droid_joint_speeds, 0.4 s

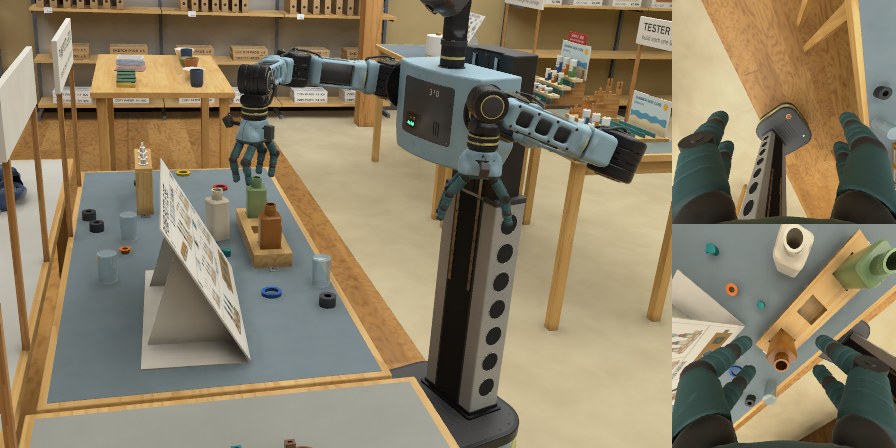R joints 97 19 -91 71 -84 93 25, 548 -77 199, 0 0 -100, -89 -45 0, 65, tips 19 -41 131, 19 41 131, -19 41 131, -19 -41 131. L joints 115 107 -94 131 -83 109 -11, 295 410 229, 0 0 -100, 80 -59 0, 112, tips 19 66 131, 19 -66 131, -19 -66 131, -19 66 131. Torso joints 682. Base. Camera 1271 1475 728, -49 -80 -35, -86 51 5

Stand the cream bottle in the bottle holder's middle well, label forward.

[0.01, 0.21, 0.04, -0.10, -0.05, 0.06, -1.64, 0.41, 0.000, 0.000, 0.000, 0.000, 0.000, 0.000, 0.000, 0.000, 0.000, 0.000, 0.000, 0.000, 0.00, 0.00, 0.00, 0.00, 0.00, 0.00, 0.00, 0.00, 0.000, 0.000, 0.000, 0.000, 0.000, 0.000, 0.000, 0.000, 0.000, 0.000, 0.000, 0.000, 0.000, 0.000, 0.000, 0.000]
